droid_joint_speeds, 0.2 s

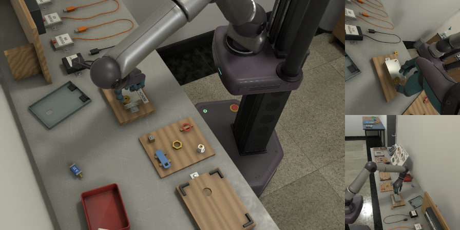R joints -35 44 -3 64 -13 106 156, 492 216 84, 1 -1 -100, -54 -84 0, 33, tips 15 22 124, 24 71 125, 6 71 125, -10 40 66, -21 39 60. Torso joints 591. Base. Camera 526 983 1013, -14 -58 -80, -99 16 6

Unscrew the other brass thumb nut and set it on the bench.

[0.01, 0.08, -0.03, 0.07, 0.11, -0.14, 0.17, 0.65, 0.000, 0.000, 0.000, 0.000, 0.000, 0.000, 0.000, 0.000, 0.000, 0.000, 0.000, 0.000, 0.000, 0.000, 0.000, 0.000, 0.000, 0.000, 0.00]
